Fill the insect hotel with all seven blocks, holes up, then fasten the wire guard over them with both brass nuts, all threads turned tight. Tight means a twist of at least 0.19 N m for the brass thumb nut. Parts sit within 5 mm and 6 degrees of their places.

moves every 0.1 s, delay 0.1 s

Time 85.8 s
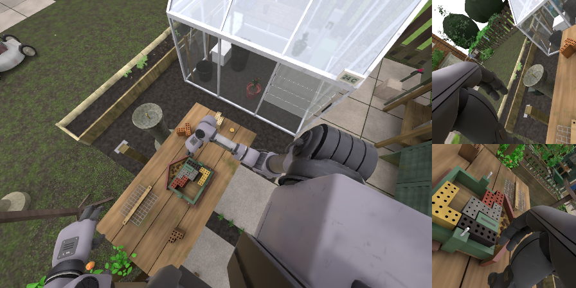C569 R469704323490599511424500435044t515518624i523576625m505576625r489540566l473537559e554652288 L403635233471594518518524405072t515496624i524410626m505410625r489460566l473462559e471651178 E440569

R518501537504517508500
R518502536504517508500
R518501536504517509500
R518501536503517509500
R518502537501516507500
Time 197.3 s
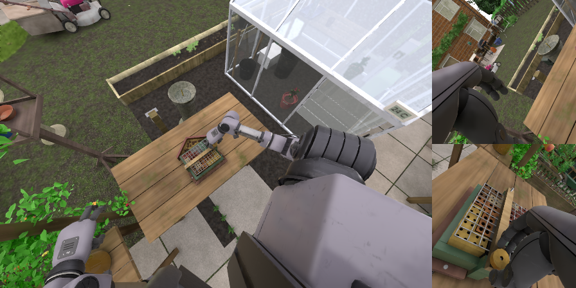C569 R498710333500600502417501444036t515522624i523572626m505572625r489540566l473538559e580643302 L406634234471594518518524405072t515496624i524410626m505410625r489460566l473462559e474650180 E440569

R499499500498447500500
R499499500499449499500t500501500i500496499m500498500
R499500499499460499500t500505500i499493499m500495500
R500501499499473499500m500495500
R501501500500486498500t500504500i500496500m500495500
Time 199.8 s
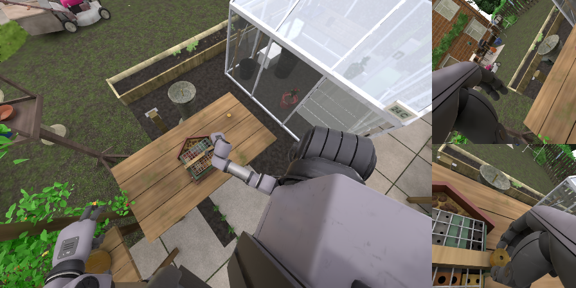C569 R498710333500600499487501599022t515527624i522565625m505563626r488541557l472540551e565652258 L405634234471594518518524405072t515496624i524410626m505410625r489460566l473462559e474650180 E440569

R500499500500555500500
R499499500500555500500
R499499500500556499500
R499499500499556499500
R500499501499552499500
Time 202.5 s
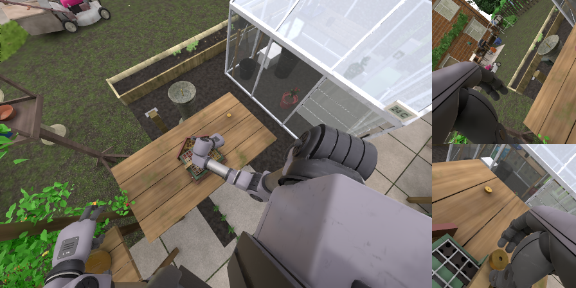C569 R498709333500600499552501586036t515521624i523572625m505572626r489540566l473538559e549653261 L406634234471594518518524405072t515496624i524410626m505410625r489460566l473462559e474650180 E440569

R500500500501446501500
R501500499501446501500
R500499500500447501500
R500499500500447501500
R500499501500447501500
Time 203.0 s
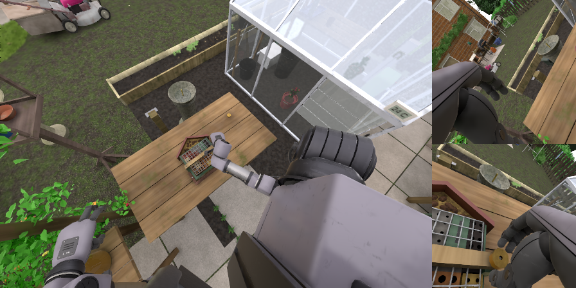C569 R498710333501600499459501591036t515521624i523572625m505572626r489540566l473538559e571651261 L405634234471594518518524405072t515496624i524410626m505410625r489460566l473462559e474650180 E440569

R500500500500447501500
R499500500500447501500
R499499500499448501500
R499499500499447501500
R499499501499446501500
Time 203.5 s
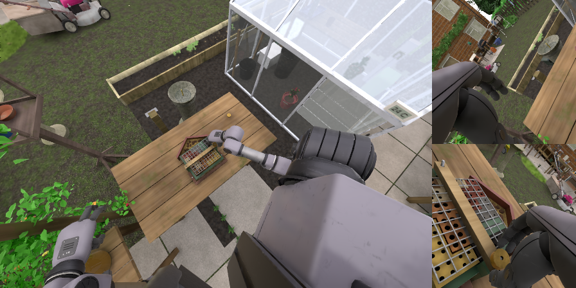C569 R498710333501600501402501519036t515521624i523572625m505572626r489540566l473538559e586646284 L406634234471594518518524405072t515496624i524410626m505410625r489460566l473462559e474650180 E440569

R500499500499446500500
R500499500499447500500
R499499500498447500500
R499499500498447500500
R499499500499447500500
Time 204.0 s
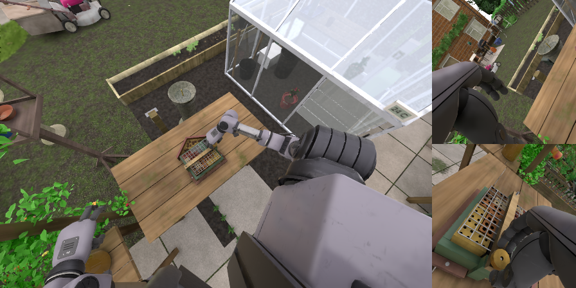C569 R498710333500600501423501436036t515521624i523572625m505572626r489540566l473538559e580643302 L406634234471594518518524405072t515496624i524410626m505410625r489460566l473462559e474650180 E440569

R500499500499447500500
R499499500499449499500t500502500i500499500m500498500
R499499500499460499500t500505500i500496500m500494500
R499500499499474499500t500505500i500496500
R501501500499486498500t500505500i500495500m500494500
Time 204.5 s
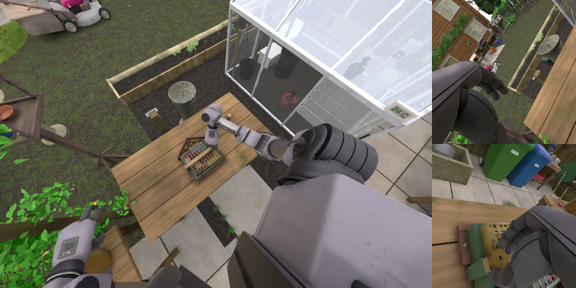C569 R498710333499600500495500400030t515524624i522569625m505568626r489540566l473538559e555646305 L405634234471594518518524405072t515496624i524410626m505410625r489460566l473462559e474650180 E440569

R500501500500496499500t501500500i500495500m500494500
R500501499500506499500t500499500i500495500m500494500
R500501499500516500500t500504499i500499500m500498499
R500501501500532500500t501512497i500499499m500498498r500500498l500500499
R501501501500547500500t502517496i500497498m500496497r500500497l500500497
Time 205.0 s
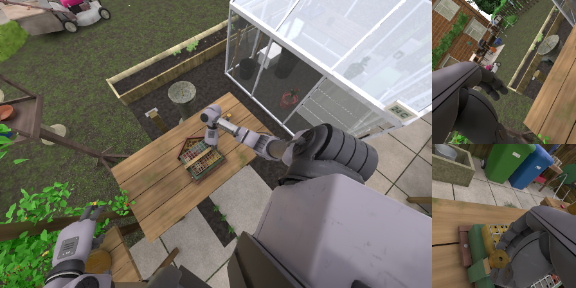C569 R497710333500600500479500402024t514526624i522566625m505564625r489540566l473538559e558646306 L405634234471594518518524405072t515496624i524410626m505410625r489460566l473462559e474650180 E440569

R501500500500553500500i500494498m500494497r500500497
R501500499500556501500r500500497l500500498
R501500498499555501500r500500497l500500498
R501500498499555501500r500500497l500500498
R500500498500556501500r500500497l500500498
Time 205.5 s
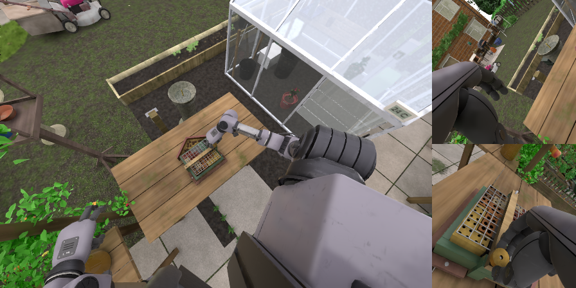C569 R498710333501600500407501463023t514528624i522566625m505564625r489540560l473538555e583643300 L405634234471594519518524405072t515496624i524410626m505410625r489460566l473462559e474650180 E440569

R500500498500556501500
R500499499500556501500r500501497l500501498
R500499499501555501500
R499500499501555500500
R499500499501555500500i499493498r500501499l500501498
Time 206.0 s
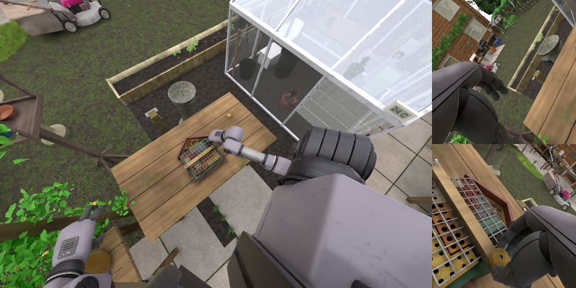C569 R498710333500600499413501550022t514528624i522567625m505564625r488541557l473539553e585647278 L406634234471594518518524405072t515496624i524410626m505410625r489460566l473462559e474650180 E440569

R499499499501556500500
R499499499501555500500
R499499500501556500500
R499499500501556499500
R499499501501556499500
